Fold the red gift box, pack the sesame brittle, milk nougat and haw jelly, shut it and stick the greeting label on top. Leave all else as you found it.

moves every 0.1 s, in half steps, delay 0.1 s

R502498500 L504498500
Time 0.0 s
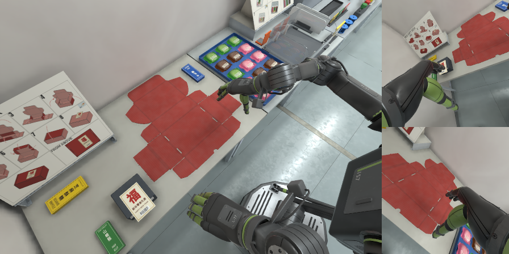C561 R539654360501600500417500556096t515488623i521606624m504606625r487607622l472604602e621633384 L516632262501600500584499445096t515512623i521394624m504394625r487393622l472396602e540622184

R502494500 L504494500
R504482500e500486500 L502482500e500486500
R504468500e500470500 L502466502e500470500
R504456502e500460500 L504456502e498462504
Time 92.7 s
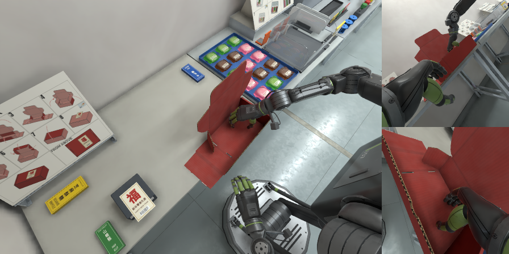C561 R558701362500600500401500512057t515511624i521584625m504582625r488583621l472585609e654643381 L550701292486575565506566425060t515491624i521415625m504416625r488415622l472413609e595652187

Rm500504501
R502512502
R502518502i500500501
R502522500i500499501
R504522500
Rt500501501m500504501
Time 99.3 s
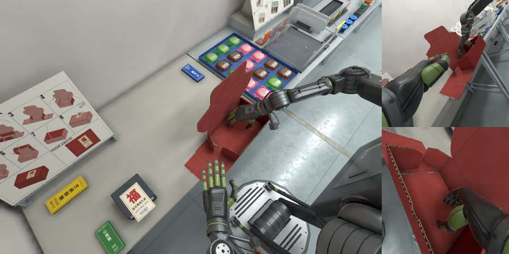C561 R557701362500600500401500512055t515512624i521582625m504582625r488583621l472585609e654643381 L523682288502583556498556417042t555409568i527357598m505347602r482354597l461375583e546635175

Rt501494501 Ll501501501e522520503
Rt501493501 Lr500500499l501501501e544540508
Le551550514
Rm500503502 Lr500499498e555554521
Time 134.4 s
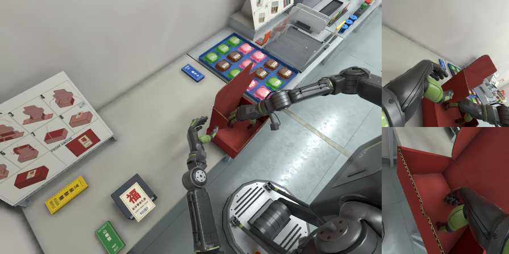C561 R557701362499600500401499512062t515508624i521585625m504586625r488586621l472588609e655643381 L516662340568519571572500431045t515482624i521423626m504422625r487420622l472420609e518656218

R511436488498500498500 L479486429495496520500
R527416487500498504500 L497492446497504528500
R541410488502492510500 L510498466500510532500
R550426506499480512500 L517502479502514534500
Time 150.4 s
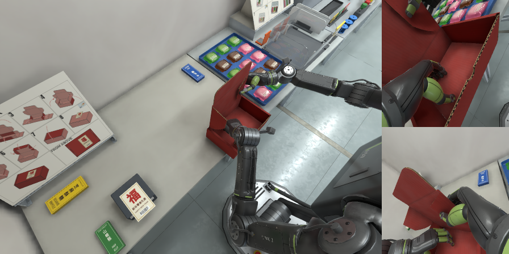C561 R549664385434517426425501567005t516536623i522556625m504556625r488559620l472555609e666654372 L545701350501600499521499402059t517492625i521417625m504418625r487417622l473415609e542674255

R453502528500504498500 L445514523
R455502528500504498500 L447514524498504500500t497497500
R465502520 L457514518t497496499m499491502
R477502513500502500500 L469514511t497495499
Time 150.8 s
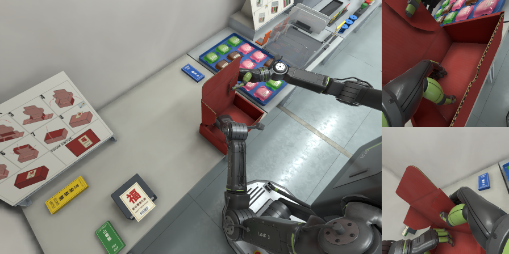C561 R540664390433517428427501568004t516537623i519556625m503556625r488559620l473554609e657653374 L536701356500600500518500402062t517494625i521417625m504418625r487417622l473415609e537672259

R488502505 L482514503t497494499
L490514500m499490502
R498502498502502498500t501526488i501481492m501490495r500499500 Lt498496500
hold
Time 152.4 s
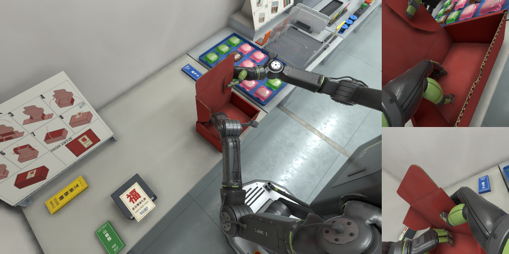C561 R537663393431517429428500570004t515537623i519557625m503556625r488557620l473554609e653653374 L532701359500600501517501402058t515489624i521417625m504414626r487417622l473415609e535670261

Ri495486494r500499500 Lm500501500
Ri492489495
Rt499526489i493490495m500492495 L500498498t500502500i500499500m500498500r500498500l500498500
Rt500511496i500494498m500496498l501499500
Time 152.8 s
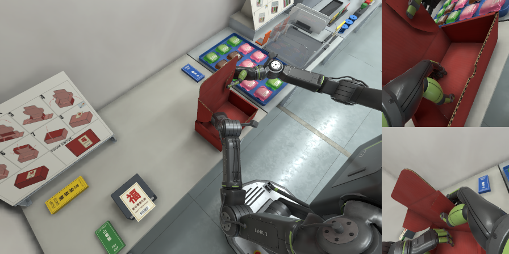C561 R537663393432517429428500570005t513536623i523555625m505555625r488557620l472555609e653653374 L532701359500600501517501402057t515489625i521417625m504417625r487417622l473415609e535670261

Rt502498501i506498500m500499500r500501500l501500500
Rt502496500i505501499m500502500r500503500l501502500
Rt501495500i504503499m500504500r500505500l501502499
Rt500488500i502514500m500515500r500513501l500516500
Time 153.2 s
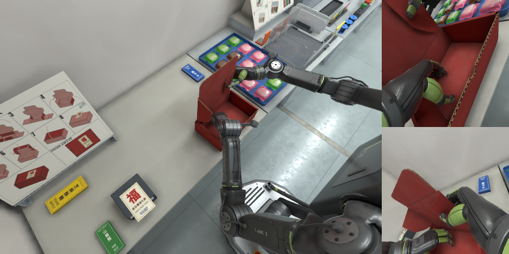C561 R537663393431517429428500570008t515533624i528556625m504556625r488558620l473556609e653653374 L532701359500600501517501402060t515491625i521416625m504415625r487415622l472413609e535670261

Rt500474500i498527500m500520500r500520501l499525501
Rt501471499i495527500m500523500r500517501l499525500
Rt501476498i494516500r500514500l500516499
Rt501490499i495504500r500508500
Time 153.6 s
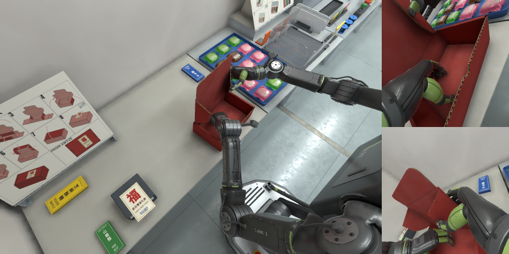C561 R537663393431517429428500570055t515509624i527581625m504577625r488577622l472580610e653653374 L532701359500600501517501402060t515491625i521416625m504415625r487415622l472413609e535670261

Rt500504501
Rt499509501i498499500l500501500
hold
Rt500505500
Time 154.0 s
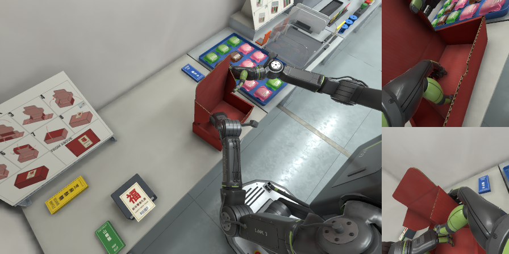C561 R537663393431517429428500570066t515503624i522585625m504584625r488584621l472587609e653653374 L532701359500600501517501402060t515491625i521416625m504415625r487415622l472413609e535670261

hold
hold
hold
R516498505
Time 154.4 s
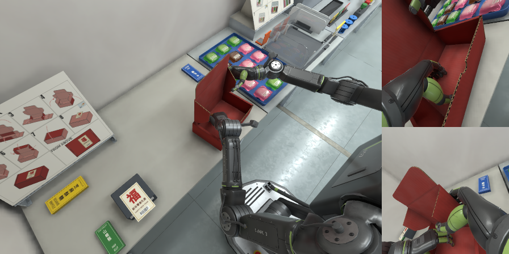C561 R537663393431517429428500570062t515508624i521585625m504584625r488585621l472587609e653653374 L532701359500600501517501402060t515491625i521416625m504415625r487415622l472413609e535670261

R537500514
R551500522500498500500t500501500
R553496525
R557492529500502498500
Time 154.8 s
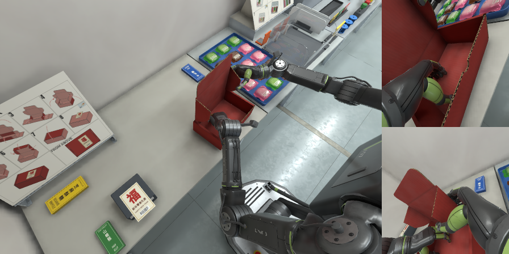C561 R543664396432517429428500569063t515508624i521585625m504585625r488585622l472587609e658653374 L532701359500600501517501402060t515491625i521416625m504415625r487415622l472413609e535670261

R559486531502504498500t500503501 L500496498
R567480533504508496500i500499501 L508474496496502498500
R573478533506514492500m500499500e572466509 L520444495
R581476522511518488500t501506500i499496500r500495500l500495500 L525420485504504500500
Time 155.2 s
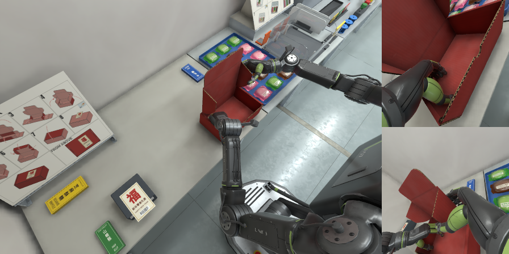C561 R556662403430520432430501572065t515506624i521587625m504586625r488585622l472587609e669650374 L533699359500600499517499401060t515491625i521416625m504415625r487415622l473413609e535670262

R586476500513522483500t501515499i499490499m500496499 L521410469510508502500
R585478480513524479500t502526496i499484498m500493499 L510414448514512503500
R580480468515524479500t500497500i500502500m500500501r500503500l500504500 L503426434518518501500
R560482469513518483500t499488501m500503501r500505500l501503500 L495450436516518501500
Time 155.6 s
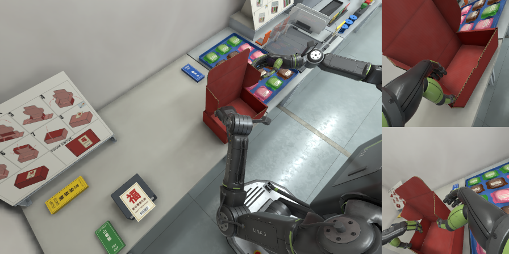C561 R575658405423535447444502583043t516522624i520577625m504582624r488580622l472582609e692635375 L537681353499600506511506401060t515491625i521416625m504415625r487415622l473413609e531669259

R541482476511512486500r500504500l501503500 L491470445514514501500
R531486483509508486500t500493500l500502500 L488482453512512499500
R531486483507508488500 L488486455512510499500
R527476481511504484500 L481478443512506499500
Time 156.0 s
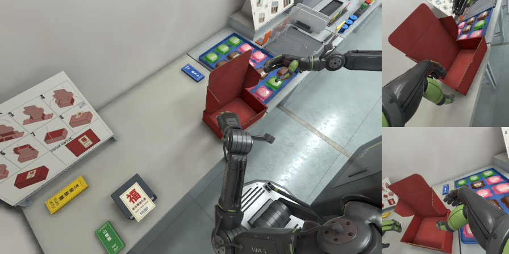C561 R586655400423548459453500588059t515510625i521584625m504584625r488585622l473587609e704616374 L535673341500599517500517401060t515491625i521416625m504415625r487415622l473413609e527668245

R521462479517498477500 L470466424512502499500
R513452481521492473500 L461448428506492498500
R507452482521488473500 L460428450496482498500
R503454484521486473500 L459414468488474497500
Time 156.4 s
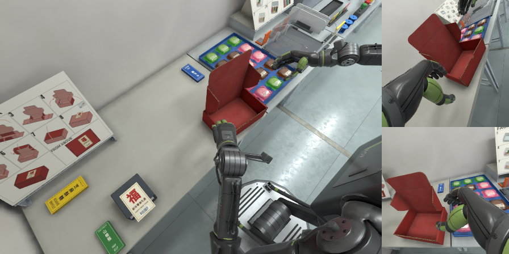C561 R591648397431564465453497588060t515509624i521584625m504585625r488585622l472587609e708609371 L530665328501597525500525403060t515491625i521416625m504415625r487415622l473413609e523664229

R503454486521486473500 L459408476486470495500
R503454486519486475500 L459408478484470495500
R503454484521486475500 L461406476484472495500e433430555
R503454480521486473500 L461406472486472497500e426404533
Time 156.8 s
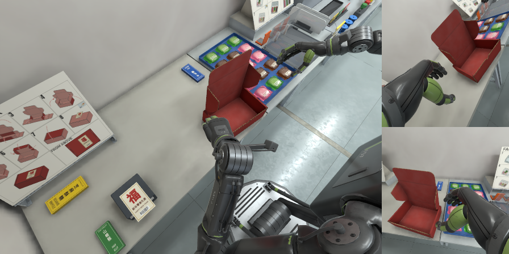C561 R593639395449581470443495582060t515509624i521584625m504585625r488585622l472587609e706608373 L520646322499599516520516403060t515491625i521416625m504415625r487415622l473413609e512655238

R503454480521488473500e463502528 L459406472486472497500e425382512
R503454482521488473500 L461408472484472495500e436376501
R503454482521486473500 L461408472484472495500e452376500
R503456482519486473500 L471432481490478498500e474414501
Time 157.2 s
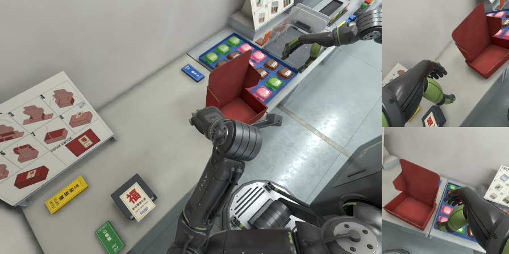C561 R594630391470593481435495575060t515509624i521584625m504585625r488585622l472587609e698608379 L512626316500600505541504409060t515491625i521416625m504415625r487415622l473413609e496631242

R505456484519486473500 L486468491e490464500
R505456484521486473500 L498492498
R503456482521488473500 L502498498
R503466486515492481500
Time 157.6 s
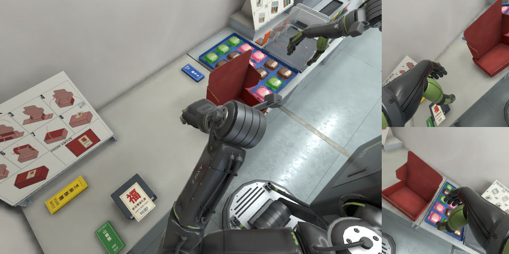C561 R595621389491599493426498567060t515509624i521584625m504585625r488585622l472587609e686606386 L508617314501600500550500414060t515491625i521416625m504415625r487415622l473413609e493619242

R502484492506496490500
hold
hold
hold
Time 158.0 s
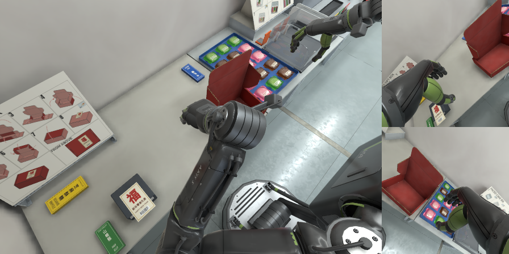C561 R596617387501600500424501565060t515509624i521584625m504585625r488585622l472587609e680604388 L508617313501600500550500413060t515491625i521416625m504415625r487415622l473413609e493619242

hold
B501501499
B506508493
B514520483
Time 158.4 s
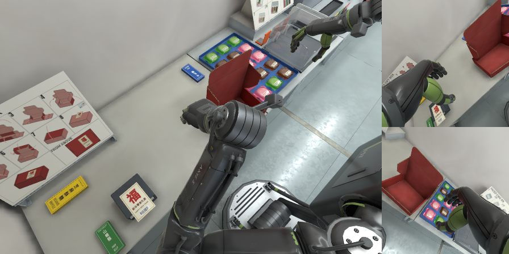C561 R596617387501600500424501565060t515509624i521584625m504585625r488585622l472587609e680604388 L508617314500600500550500413060t515491625i521416625m504415625r487415622l473413609e493619242

B522531472
B528539465
B532544461
B532544462
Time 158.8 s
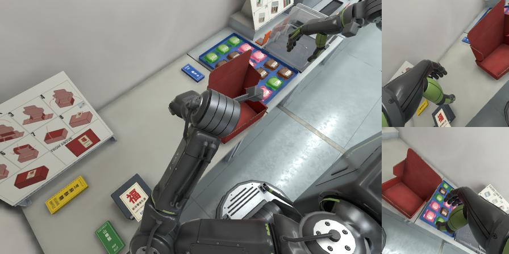C561 R591617388500600500429500570060t515509624i521584625m504585625r488585622l472587609e673604383 L497617321500600500543500410060t515491625i521416625m504415625r487415622l473413609e476620250

B528538466
B522530473
B512517485
hold
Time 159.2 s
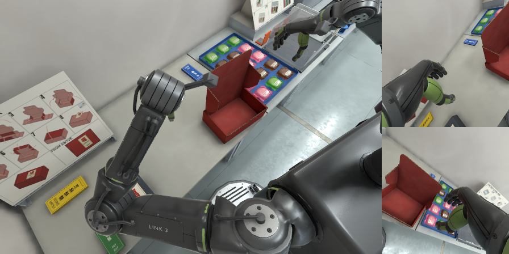C561 R580617389501600500436501577060t515509624i521584625m504585625r488585622l472587609e665604375 L480618333501600500534500406060t515491625i521416625m504415625r487415622l473413609e454619265

hold
hold
hold
hold
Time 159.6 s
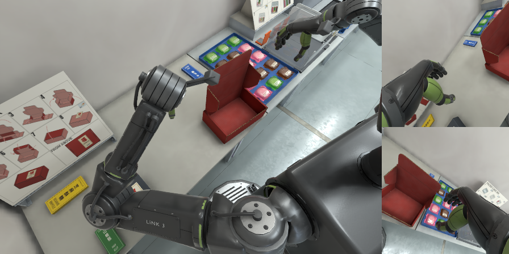C561 R582617389500600500437500578060t515509624i521584625m504585625r488585622l472587609e664604374 L482617333500600500533500405060t515491625i521416625m504415625r487415622l473413609e452619266

hold
hold
hold
hold
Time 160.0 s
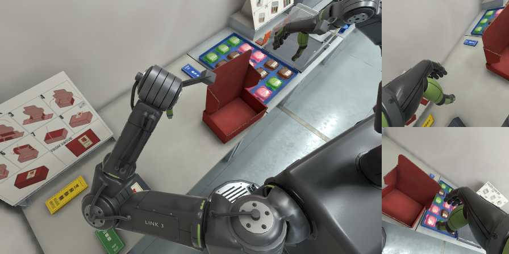C561 R580617390501600499437501578060t515509624i521584625m504585625r488585622l472587609e664604375 L480617334501600500533500406060t515491625i521416625m504415625r487415622l473413609e452619266

hold
L465520482500496500500t500507500i500492501m500493500r500493500l500494499e493500442
L428544465500492500500
L414552454502488500500i500494500
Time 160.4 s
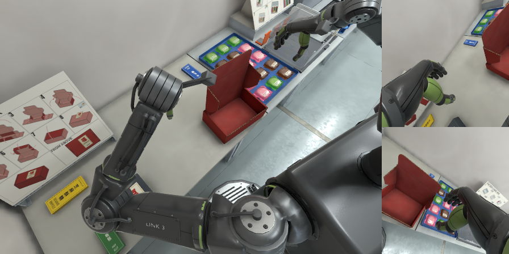C561 R581617390500600500437501578060t515509624i521584625m504585625r488585622l472587609e664604375 L478619332500600500534500406063t515492625i521414625m504414625r487413622l472411609e452619261

L416550454502488500500
L418548458502490502500
L418548460502490502500
L420550460502488502500
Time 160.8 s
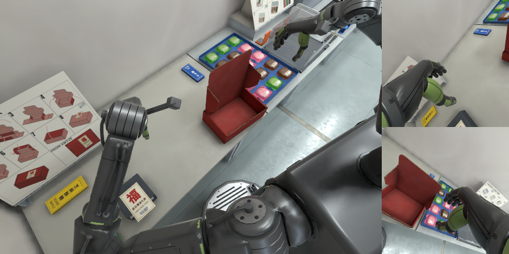C561 R580617389500600500437501578060t515509624i521584625m504585625r488585622l472587609e664604375 L459631323500600501541501409074t515498625i521408625m504409625r487408622l473408608e453618235

L420550458502488502500
L420550458502490500500e529368435
L422546460502490500500e521410473
L418546460502488502500e515450485
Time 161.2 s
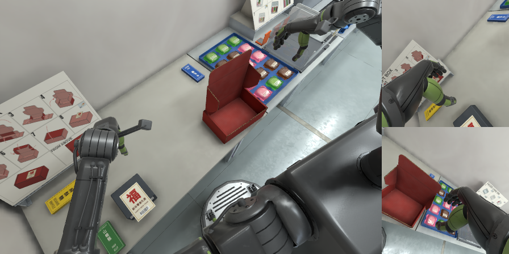C561 R581617389500600500437501578060t515509624i521584625m504585625r488585622l472587609e664604375 L440642314499600501548502412074t515498625i521408625m504408625r487408622l473408608e458596216

L418550460502490502500
L418554458502490502500
L420550458502488502500
L420548458500488502500
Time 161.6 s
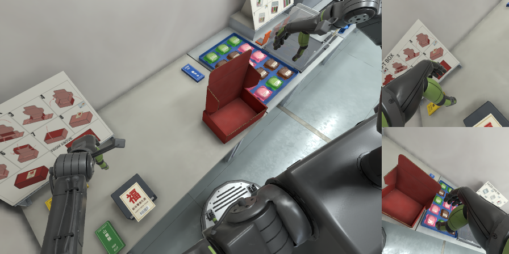C561 R580617389501600500437501578060t515509624i521584625m504585625r488585622l472587609e664604375 L422653306498600503555503416074t515498625i521408625m504408625r487408622l473408608e460589214

L420548458500490502500
L420548458502490502500
L420550458502490502500
L420550460500490502500
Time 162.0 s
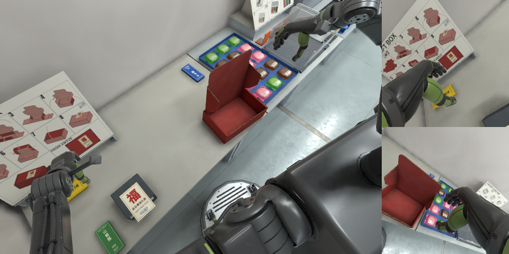C561 R580617389501600500437501578060t515509624i521584625m504585625r488585622l472587609e664604375 L403664297498600503561504421074t515498625i521408625m504408625r487408622l473408608e458595216

L420548460500488502500
L420546460500488502500
L426544462500490502500
L455528476
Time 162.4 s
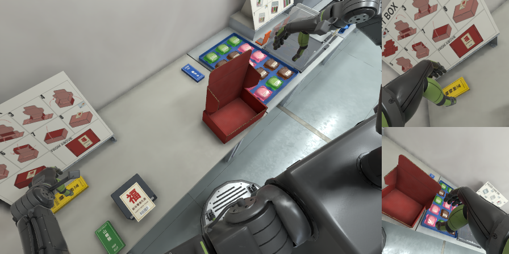C561 R580617389501600500437501578060t515509624i521584625m504585625r488585622l472587609e664604375 L385676289497600503567504426074t515498625i521408625m504408625r487408622l473408608e456609220

hold
hold
hold
hold
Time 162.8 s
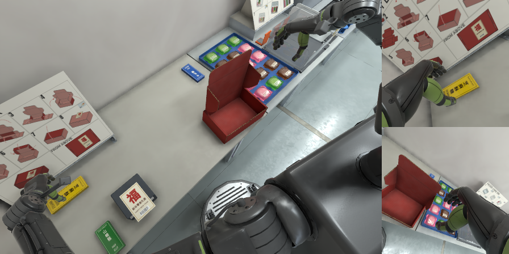C561 R580617389501600500437501578060t515509624i521584625m504585625r488585622l472587609e664604375 L379680286497600504569505428074t515498625i521408625m504408625r487408622l473408608e456615223

hold
hold
hold
L504494500
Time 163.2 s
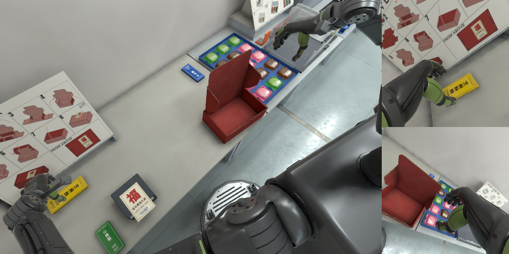C561 R580617389501600500437501578060t515509624i521584625m504585625r488585622l472587609e664604375 L379680286496600503569505428074t515498625i521408625m504408625r487408622l473408608e456615223

hold
hold
hold
L500524502
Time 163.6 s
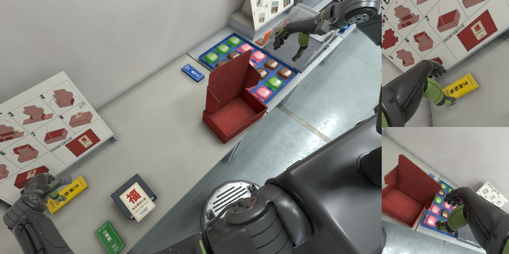C561 R580617389501600500437501578060t515509624i521584625m504585625r488585622l472587609e664604375 L379679286496600503569505428074t515498625i521408625m504408625r487408622l473408608e456615223

L498550502
L500562502
L500558500
L502550500
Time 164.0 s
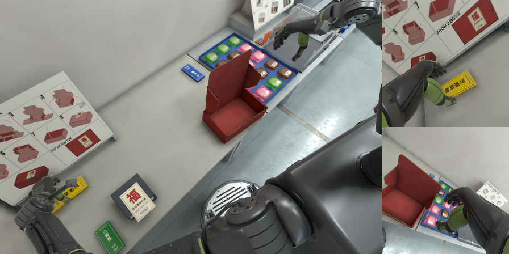C561 R580617389501600500437501578060t515509624i521584625m504585625r488585622l472587609e664604375 L378691286497600503569505428074t515498625i521408625m504408625r487408622l473408608e456621226

L504540500
L504532500
L502524500
L502510500
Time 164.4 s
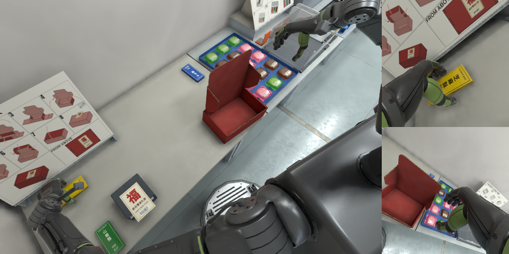C561 R580617389501600500437501578060t515509624i521584625m504585625r488585622l472587609e664604375 L379700286497600503569505428074t515498625i521408625m504409625r487408622l473408608e457628230

L502500500
hold
Lm501499500
Lt500496500i500505500m500505500r500504500l500505501
hold
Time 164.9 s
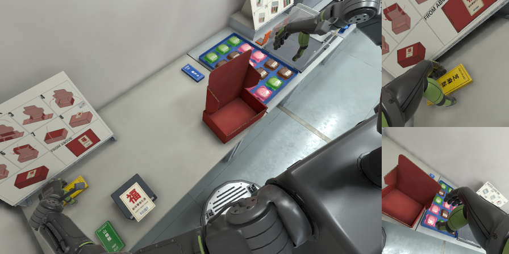C561 R581617389501600500437501578060t515509624i521584625m504585625r488585622l472587609e664604375 L379700286496600503569505428074t515498625i521408625m504409625r487408622l473408608e457629231

Lt500495500i500505500m500505500r500504500l500505501
Lt500495500i500505500m500505500r500505500l499500499
Lt500495500i500505500m500505500r500505500l499498499
L502500500t500495500i500505500m500505500r500505500l499497498
